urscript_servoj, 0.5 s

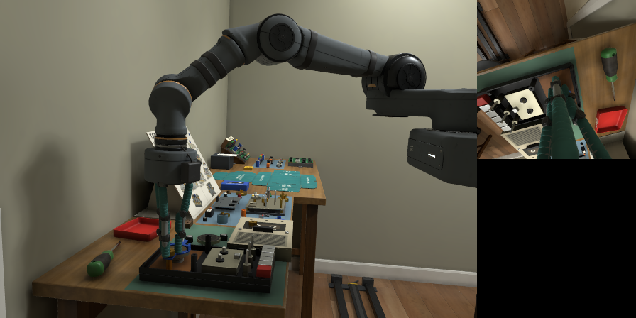R joints 32 -55 70 59 -16 58 -109, 641 110 66, 1 0 -100, 90 44 1, 20. Torso joints 841. Base. Camera 399 845 350, 14 -98 -13, -99 -15 3
servoj([0.5509, -0.9571, 1.2263, 1.0342, -0.2717, 1.0182, -1.8947])
rq_move(215)
set_torso([0.841])
set_base([0.000, 0.000, 0.0000])

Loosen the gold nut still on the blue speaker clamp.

servoj([0.5365, -0.9397, 1.2191, 1.0558, -0.2663, 0.9994, -2.3038])
rq_move(231)
